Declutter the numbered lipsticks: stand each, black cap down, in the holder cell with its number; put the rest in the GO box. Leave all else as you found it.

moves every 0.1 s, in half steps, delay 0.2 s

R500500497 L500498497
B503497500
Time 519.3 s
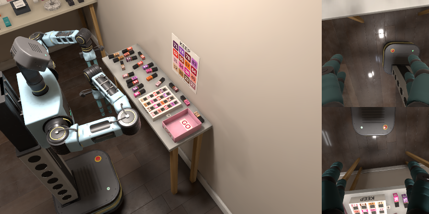C551 R414768477500600500458500591112t519434631i519566631m481566631r481434631e458723415 L389771550500600500542500409112t519566631i519434631m481434631r481566631e317735566

B512488500
B524477500
B534467500
B539461500
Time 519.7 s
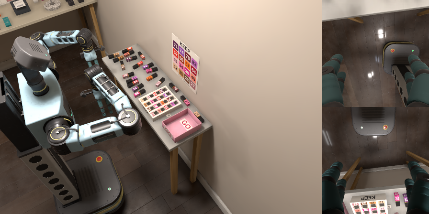C551 R415767476500600500458501591112t519434631i519566631m481566631r481434631e460724414 L390771550500600499542499409112t519566631i519434631m481434631r481566631e319735566

R504500498 L504500498 B541459500
B538462500
B530470500
B519480500
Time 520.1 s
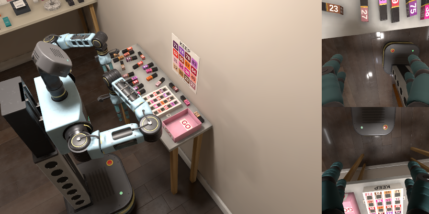C551 R440768467500600500458500591112t519434631i519566631m481566631r481434631e480724407 L414771541500600500542500409112t519566631i519434631m481434631r481566631e339734559

B508492500
hold
hold
hold
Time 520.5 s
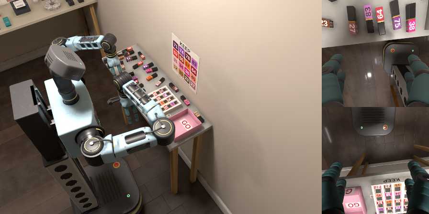C551 R449768464500600500458500591112t519434631i519566631m481566631r481434631e492723403 L423771537500600500542500409112t519566631i519434631m481434631r481566631e351736554

hold
hold
hold
hold
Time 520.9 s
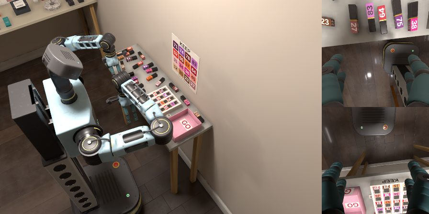C551 R448768465500600500458500591112t519434631i519566631m481566631r481434631e492724403 L423771538500600500542500409112t519566631i519434631m481434631r481566631e350735554

hold
hold
hold
R520496478502496497500t500507500i500493500m500493500r500507500 L512500501499518504500t500493500i500507500m500507500r500493500
R541492458505492493500t500512500i500488500m500488500r500512500 L527502504497538508500t500488500i500512500m500512500r500488500
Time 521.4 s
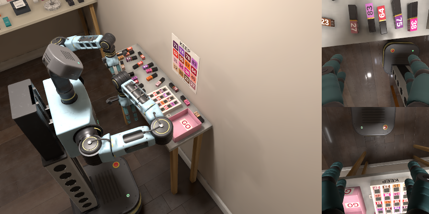C551 R448768465500600500458500591112t519434631i519566631m481566631r481434631e492723403 L423771538500600500542500409112t519566631i519434631m481434631r481566631e350735554

R562488439504490491500t500511500i500489500m500489500r500511500 L541504507498558510500t500489500i500512500m500512500r500488500
R571486430504490491500t500511499i500489499m500489499r500511499 L550502506498568513500t500489500i500511500m500511500r500489500
R572486428505488489500t500511500i500489500m500489500r500511500 L553504508498574513500t500489500i500511500m500511500r500489500
R570486427505488489500t500511500i500489500m500489500r500511500 L555504509500576514500t500489500i500511500m500511500r500489500e588394496
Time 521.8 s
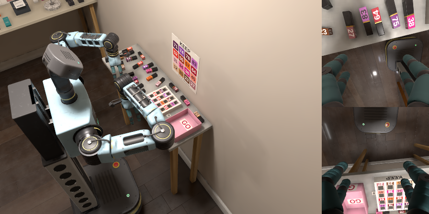C551 R454767459503600502455500589095t519445631i519556632m481556632r481444632e494723395 L426771539496600499526500403095t519555631i519444631m481444631r481556631e354725556

R570486427505488489500t500512500i500488500m500488500r500512500 L558504509501576513500t500489500i500511500m500511500r500489500
R569486426505488489500t500512500i500489500m500489500r500511500 L559504507504576512500t500489500i500511500m500511500r500489500
R570486424505488489500t500512500i500489500m500489500r500511500 L560504505505576511500t500489500i500511500m500511500r500489500
R568486423505488489500t500512500i500488500m500488500r500512500 L560506505506576512500t500488500i500511500m500511500r500489500
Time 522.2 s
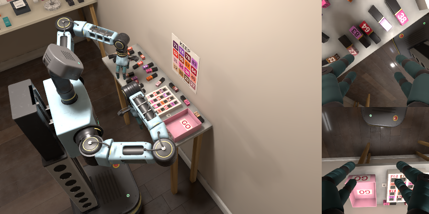C551 R465765449508600505449499586072t519457631i519545631m481545631r481455631e494724377 L434772541488599501488500401073t519544631i519455631m481455631r481545631e369705556

R567486422505488489500t500512500i500488500m500488500r500512500 L561506504508574510500t500488500i500512500m500512500r500488500
R565486421505488489500t500505500i500488500m500488500r500512500e447494387 L561506504509574511500t500492500i500512500m500512500r500488500
R563486420505488489500t500505500i500494500m500494500r500506500e439496389 L562506502510574510500t500494499i500506499m500506499r500494499
R562486419506488487500i500494500m500494500r500506500 L562506502511574508500i500506499m500506499r500494499
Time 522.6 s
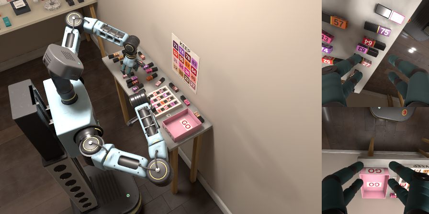C551 R477762437513599510443499582044t519472631i519532631m481532631r481468631e489725357 L444773542483598511446500416046t519529632i519467632m481467632r481533632e384697553

R560486418508488489500t500507499i500492498m500492498r500508498 L560506501513576506500t500494499i500508498m500508498r500492498
R560486418507488490500t500501499i500498499m500498499r500502499 L560506501514576505500t500499500i500503500m500503500r500497500e549500483
R556486417507488490500t500499500 L562504499513576502500t500495499i500508498m500508498r500491498
R554486416507488490500i500502501m500502501r500498501 L560506498513574502500t500501501i500499501m500499501r500501501
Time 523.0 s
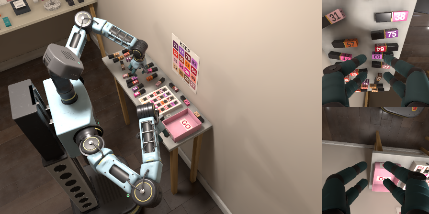C551 R490760421519597516437500577026t519479631i519521631m481521631r481479631e477724338 L457775543485595526412499452027t519521631i519478631m481478631r481522631e396694549

R549486412507488490500 L560506498514574500500
R546486410507488490500 L558508497516574499500
R543486408508486489500 L558508497515574496500
R541486407510488490500 L558512497513576495500
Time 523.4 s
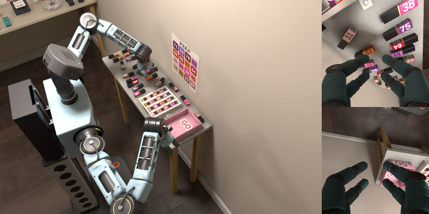C551 R499757407522595522431499572027t519479631i519521631m481521631r481479631e462723325 L468776543497593538400499494023t519520631i519481631m481481631r481519631e403694546

R539486405509488491500e420504471 L557520496513576495500
R538486407509488491500 L554530496513572492500
R538488407509488491500 L539548496509554494500
R537494409509488491500 L521560498506532495500
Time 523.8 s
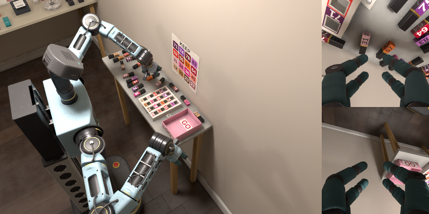C551 R507755391526592529426499567027t519479631i519522631m481522631r481479631e445722318 L479778543517589542407499538025t519520631i519479631m481479631r481521631e405695545

R532510420506490492500 L506550499
R525524437505492493500 L499528502500504497500
R512522462 L497508500
R505512482
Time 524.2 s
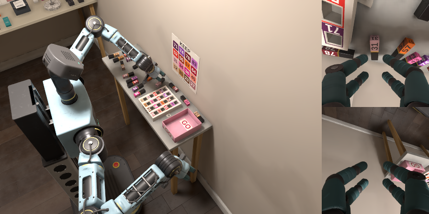C551 R513754378527589536422499562027t519478631i519521631m481521631r481479631e436723316 L484785542529587541419499559025t519520631i519479631m481479631r481521631e408699546

hold
hold
hold
hold
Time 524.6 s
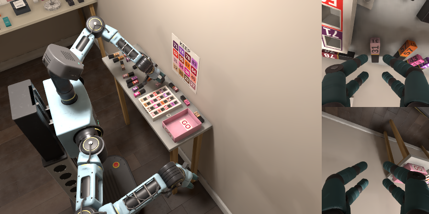C551 R516757371528588538420500560027t519478631i519521631m481521631r481479631e434723316 L484788542530587540420500560025t519520631i519479631m481479631r481521631e408699546

hold
R494498501 L496498502
R493496503
hold
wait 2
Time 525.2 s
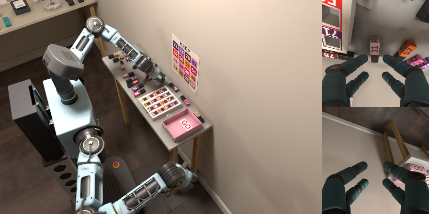C551 R516757371528588538420500560027t519478631i519521631m481521631r481479631e433723316 L484787542530587540420500560025t519520631i519479631m481479631r481521631e408699546

L497520500501498491500
L494540501500498483500e499526512
L494554501500498483500e504534512
L494550501
L497534500501508498500
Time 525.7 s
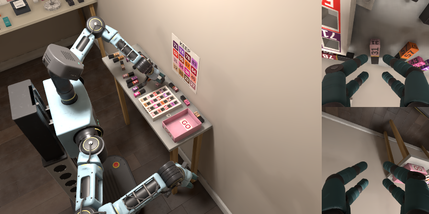C551 R515757371528588538420500560027t519478631i519521631m481521631r481479631e433723316 L484790542533585541419503559025t519520631i519479631m481479631r481521631e408700547

L496518502505514503500
L496504502507520507500
L493500503507520507500
L496500502505514506500
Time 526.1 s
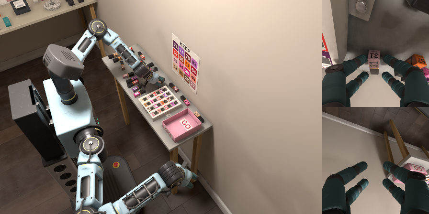C551 R516757371528588538420500560027t519478631i519521631m481521631r481479631e433724316 L484797542537584540421505562025t519520631i519479631m481479631r481521631e409704548

hold
hold
hold
Lt500495500i500505500m500505500r500495500
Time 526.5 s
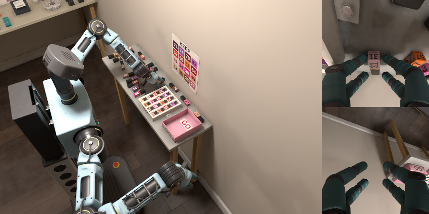C551 R515757371528588538420500560027t519478631i519521631m481521631r481479631e433724316 L483797543537584540427500569025t519520631i519479631m481479631r481521631e409703547

hold
Lt500498499i500502499m500502499r500498499
Lt500498499i500502499m500502499r500498499
Lt500498499i500503499m500502499r500498499
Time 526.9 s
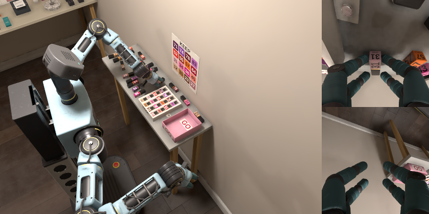C551 R515757371528588538420500560027t519478631i519521631m481521631r481479631e433724316 L484797543537584540427500569018t519517632i519482631m481483631r481517631e409703547

Lm500502500r500498500
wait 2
L497472500501500498500
L496444499505500496500
L496412499507500493500
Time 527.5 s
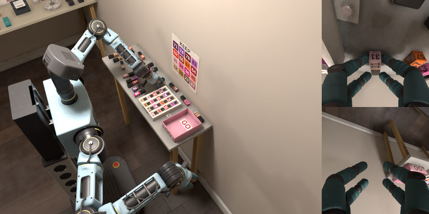C551 R515757371528588538420500560027t519478631i519521631m481521631r481479631e433724316 L484797543537584540427500569018t519516631i519483631m481485631r481515631e409703547

L495396497509502491500
L493388485507504493500
L492394470502508497500e454468502
L484418442497514505500e465486508
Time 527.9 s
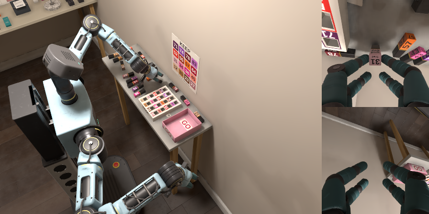C551 R515757371528588538420500560027t519478631i519521631m481521631r481479631e433724316 L483783542541581543428500569018t519516631i519483631m481485631r481515631e404698547

L480446417490522510500e481494503
L477474401486528517500e499490494
L476492395483530520500e512490489
L480502406486526520500
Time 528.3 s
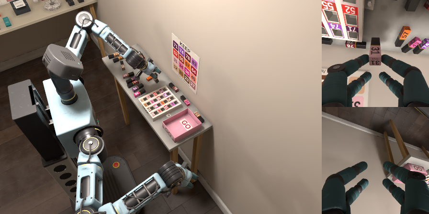C551 R515757371528588538420500560027t519478631i519521631m481521631r481479631e434723316 L481769532543583537434500575018t519516631i519483631m481485631r481515631e398693548

L482508424489520516500
L489506453491512509500
L493504478494506505500
hold
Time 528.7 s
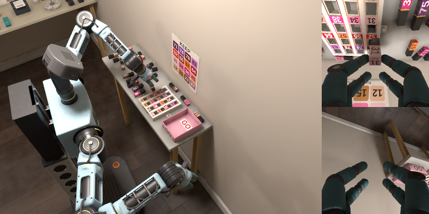C551 R515757371528588538420500560027t519478631i519521631m481521631r481479631e434723316 L478770517538589525446499584018t519516631i519483631m481485631r481515631e400691546

hold
hold
L494504498
L489510495
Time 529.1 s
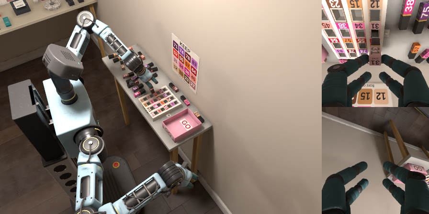C551 R515757371528588538420500560027t519478631i519521631m481521631r481479631e433723316 L477770515537590523447500585018t519516631i519483631m481485631r481515631e401691546

L487516491
L487518491
L492522494
L497526500
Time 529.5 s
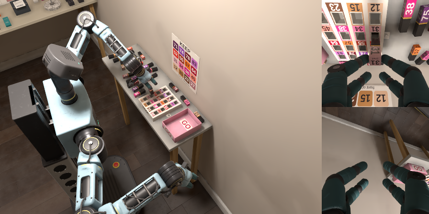C551 R515757371528588538420500560027t519478631i519521631m481521631r481479631e433723316 L476772514537590523447500585018t519516631i519483631m481485631r481515631e401692546

L504528505
L507528507
L510526510
L511526508
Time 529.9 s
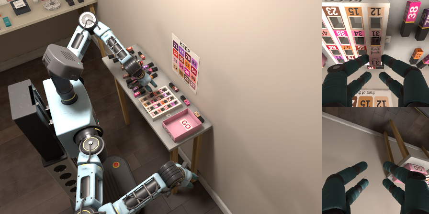C551 R515757371528588538420500560027t519478631i519521631m481521631r481479631e433723316 L476776513537590523447500585018t519516631i519483631m481485631r481515631e403693545

L507526507
L502528504
L499520502
hold
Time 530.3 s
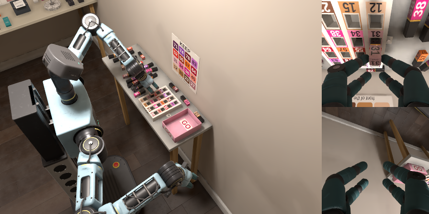C551 R515757371528588538420500560027t519478631i519521631m481521631r481479631e433723316 L478781515537590523447500585018t519516631i519483631m481485631r481515631e406695545

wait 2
Li500502500
Lt500499500i500501500
L497498500t500501500i500499500m500499500r500501500
Lt500504500i500497500m500496500r500504500
Li500496500
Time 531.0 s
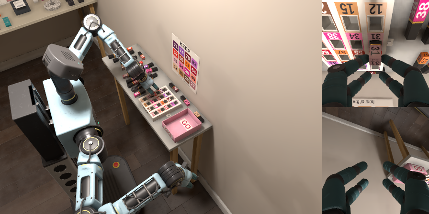C551 R515757371528588538420500560027t519478631i519521631m481521631r481479631e433723316 L478783515537590523447500585018t519516631i519482631m481485631r481515631e407696545

Li500498500m500496500r500504500
Lr500503500
Lt500501500m500498500
L499494502
